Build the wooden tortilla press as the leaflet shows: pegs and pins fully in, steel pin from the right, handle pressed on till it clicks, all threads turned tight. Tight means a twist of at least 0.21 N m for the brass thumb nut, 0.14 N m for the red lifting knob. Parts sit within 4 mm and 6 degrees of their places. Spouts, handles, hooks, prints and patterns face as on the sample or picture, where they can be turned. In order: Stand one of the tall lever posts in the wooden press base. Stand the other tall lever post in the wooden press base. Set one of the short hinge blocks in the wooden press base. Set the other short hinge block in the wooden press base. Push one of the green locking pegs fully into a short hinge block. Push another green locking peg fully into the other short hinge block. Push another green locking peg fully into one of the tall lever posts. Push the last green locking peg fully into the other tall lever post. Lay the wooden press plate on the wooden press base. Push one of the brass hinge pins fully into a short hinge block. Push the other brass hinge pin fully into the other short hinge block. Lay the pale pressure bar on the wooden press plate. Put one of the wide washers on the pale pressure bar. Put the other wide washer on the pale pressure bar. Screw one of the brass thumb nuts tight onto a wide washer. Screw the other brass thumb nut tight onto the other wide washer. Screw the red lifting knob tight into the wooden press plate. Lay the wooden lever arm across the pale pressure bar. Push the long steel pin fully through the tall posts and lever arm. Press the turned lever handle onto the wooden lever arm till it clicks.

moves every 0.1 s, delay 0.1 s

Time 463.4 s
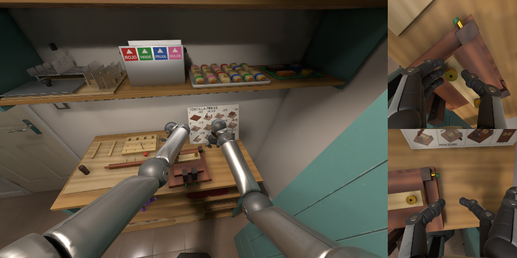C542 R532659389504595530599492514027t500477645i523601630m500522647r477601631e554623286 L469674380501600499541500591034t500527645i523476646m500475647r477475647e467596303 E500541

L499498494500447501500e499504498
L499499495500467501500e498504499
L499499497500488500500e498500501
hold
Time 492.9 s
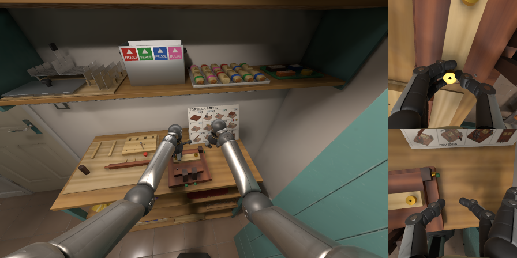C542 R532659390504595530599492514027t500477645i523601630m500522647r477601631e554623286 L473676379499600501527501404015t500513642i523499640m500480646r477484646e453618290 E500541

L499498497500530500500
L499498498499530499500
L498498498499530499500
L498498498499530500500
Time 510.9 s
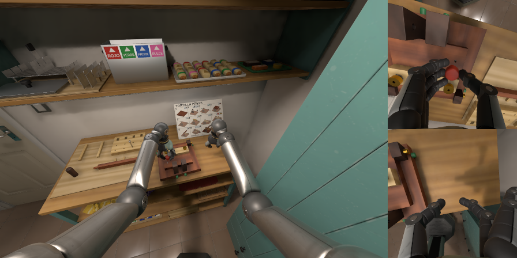C542 R532659389504595530599492514027t500477645i523601630m500522647r477601631e554623286 L456672377500600500409500460024t500521645i523485646m500479648r477485646e447620288 E500541

L498507492500500499500
L498504494
L499502496
hold
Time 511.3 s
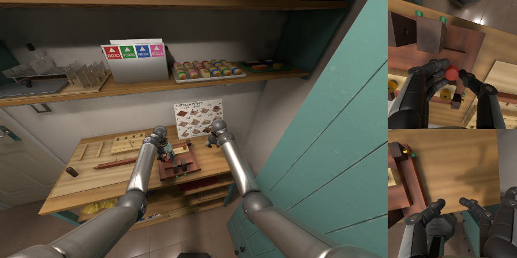C542 R532659390504595530599492514027t500477645i523601630m500522647r477601631e554623286 L455675374502600500409501460024t500521645i523485646m500479648r477485646e447622286 E500541

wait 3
L500499499
L501500499
L501502499
L500503499
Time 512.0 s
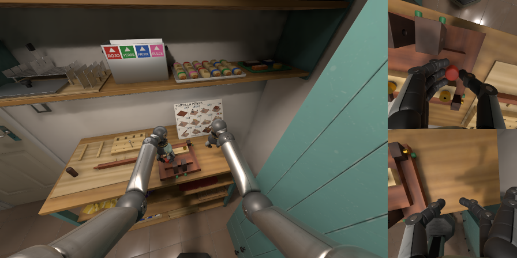C542 R532659390504595530599492514027t500477645i523601630m500522647r477601631e554623286 L455676374502600500409501460024t500521645i523485646m500479648r477485646e447622286 E500541

L500504499
L500504499
L500498499
hold
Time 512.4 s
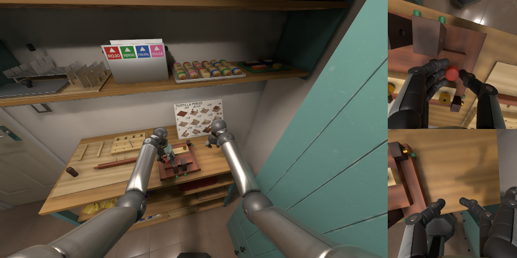C542 R532659390504595530599492514027t500477645i523601630m500522647r477601631e554623287 L455677374502600500409501459024t500521646i523485646m500480647r477485646e446622286 E500541

hold
hold
hold
L500499499
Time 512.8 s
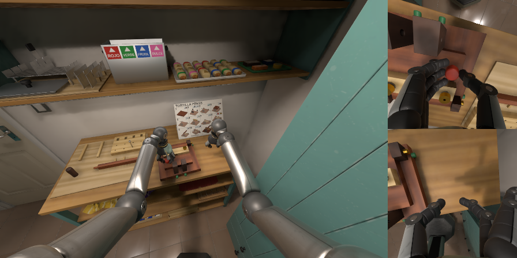C542 R532659390504595530599492514027t500477645i523601630m500522647r477601631e554622287 L455676374502600500409501460024t500521646i523485646m500480647r477485646e446622286 E500541

Lt500497499m500504499
Lt500499500m500501500
Lt500501500m500499500
Lt500501500i500499500r500499500
Lt500501500i500498500m500499500r500498500
Lt500502500i500497500m500499500r500497500
Lt500505500i500495500m500496500r500495500
Lt500507499i500491500m500493499r500491500
Lt500505499i500491500m500495499r500492500
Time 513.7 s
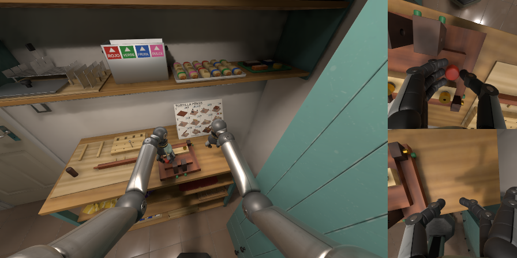C542 R532659390504595530599492514027t500477645i523601630m500522647r477601631e554622286 L455676374502600500409501460030t500524646i523482646m500477648r477482646e446622286 E500541

Lm500498499
Li500496501r500497501
hold
L500497499
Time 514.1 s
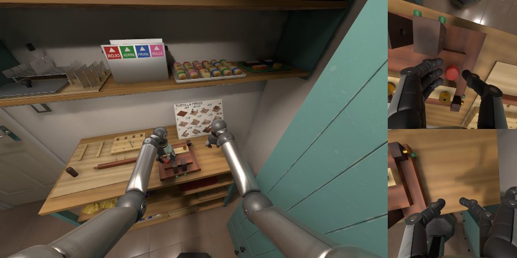C542 R532659390504595530599492514027t500477645i523601630m500522647r477601631e554622286 L455676374502600500409501460039t500529645i523473646m500473647r477474647e446622286 E500541

L500494499
L501493499500495500500
L501496498500484500500
L500498498500470500500
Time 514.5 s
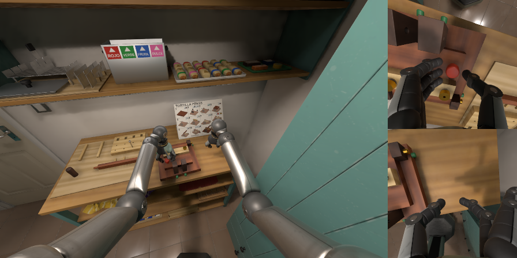C542 R532659390504595530599492514027t500477645i523601630m500522647r477601631e554623286 L455675374502600500411502454039t500529645i523473647m500473647r477473647e447622286 E500541

L499499499499457501500
L499499499499449501500
L499500499499446501500
L499499499500445501500
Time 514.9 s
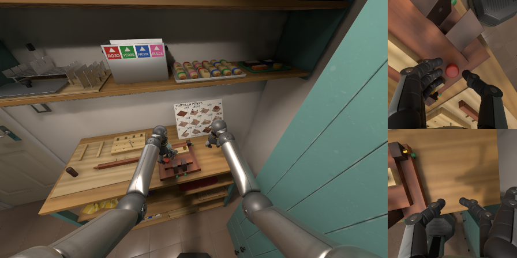C542 R532659390504595530599492514027t500477645i523601630m500522647r477601631e554623286 L455675374502600500458500409039t500529645i523473647m500473647r477473647e447623284 E500541

L500499499500446501500
L500499498500445501500
L500499498499445501500
L500498499499445500500
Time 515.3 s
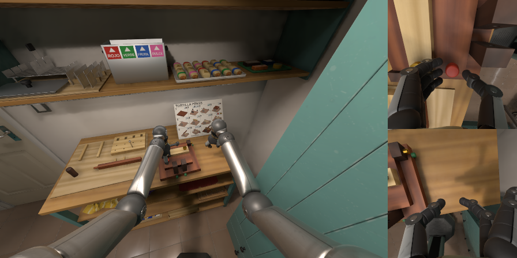C542 R532659390504595530599492514027t500477645i523601630m500522647r477601631e554622286 L454675374501600500537499407039t500529645i523473647m500473647r477473647e446624284 E500541

L499499499500445501500
L499499498499446501500
L500499498499445501500
L500498498500445501500
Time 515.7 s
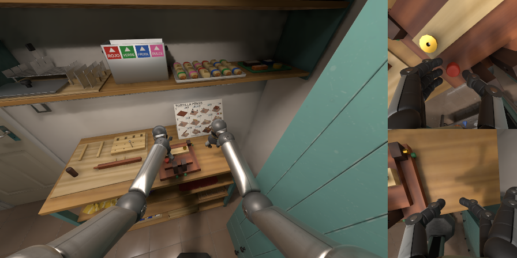C542 R532659390504595530599492514027t500477645i523601630m500522647r477601631e554622286 L454675374502600499593498464039t500529645i523473647m500473647r477473647e446622286 E500541

L500499498499446501500
L500499498499446501500
L501499498499446501500
L500499498499446501500
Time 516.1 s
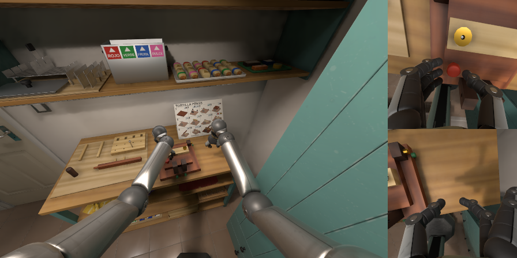C542 R532659390504595530599492514027t500477645i523601630m500522647r477601631e554623286 L454675374501600499590499544039t500529645i523473647m500473647r477473647e448619289 E500541

L501498498499446501500
L501498498499446501500
L501498498499445501500e508491508
L501498498499456501500e503498502
